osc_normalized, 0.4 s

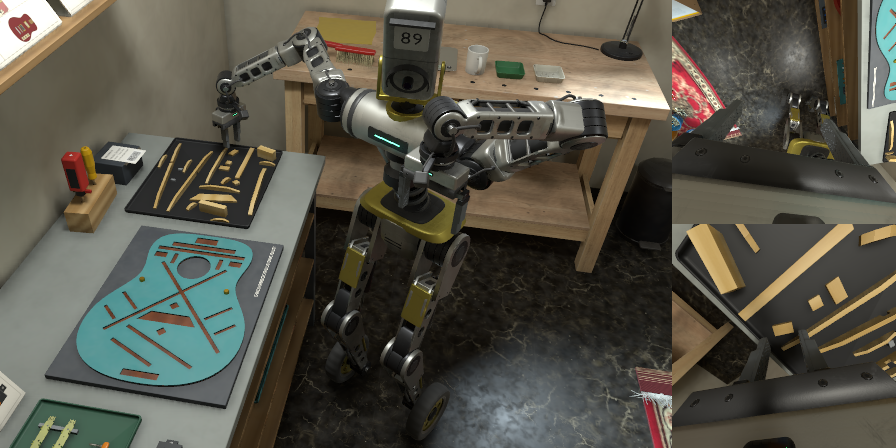R 38 -661 56, 0 0 -100, 100 9 0, 41. L 341 266 425, 0 0 -100, 0 -100 0, 110. Base. Camera 1200 729 1181, -60 -48 -64, -65 76 3

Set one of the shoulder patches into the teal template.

[-0.007, 0.004, -0.097, 0.000, 0.000, 0.007, 0.26, 0.000, 0.000, 0.000, 0.000, 0.000, 0.000, -1.00, 0.000, 0.000, 0.000]
